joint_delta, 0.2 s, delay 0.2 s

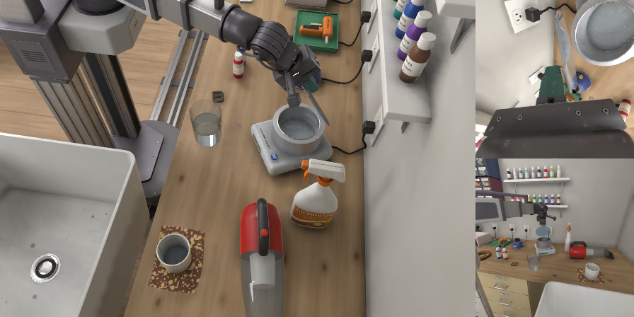R joints 26 72 72 29 -63 -140, 650 -200 259, 60 19 -78, -75 -23 -62, 0. Torso joints 712. Camera 574 -878 944, -8 53 -84, 99 16 0

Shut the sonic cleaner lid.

R512497497445450512500
